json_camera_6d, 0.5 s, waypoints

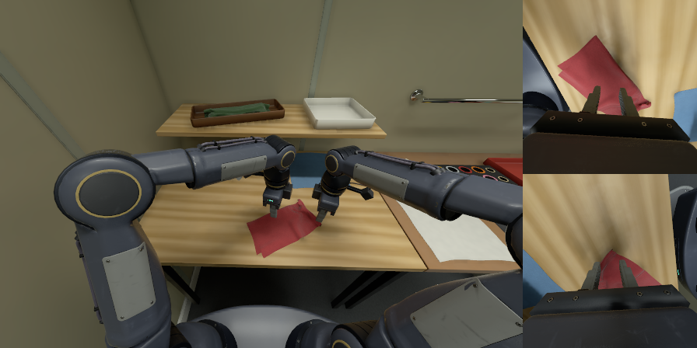R 197 131 581, -3 74 68, -33 63 -70, 34. L 47 114 571, 4 75 66, 33 -64 70, 34. Base. Head 0 42. Camera 549, 0 -74 -67
{"right": {"position": [0.197, 0.131, 0.581], "rotation": [0.942, 0.249, -0.224, -0.334, 0.629, -0.702], "gripper": 0.034}, "left": {"position": [0.047, 0.114, 0.571], "rotation": [-0.944, -0.194, 0.269, 0.329, -0.636, 0.698], "gripper": 0.034}, "base": [0.000, 0.000, 0.000], "head": [-0.001, 0.735]}

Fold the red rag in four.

{"right": {"position": [0.196, 0.131, 0.585], "rotation": [0.970, -0.157, 0.183, 0.241, 0.651, -0.720], "gripper": 0.034}, "left": {"position": [0.016, 0.166, 0.532], "rotation": [-0.971, 0.166, -0.173, -0.240, -0.647, 0.723], "gripper": 0.034}, "base": [0.000, 0.000, 0.000], "head": [-0.001, 0.736]}
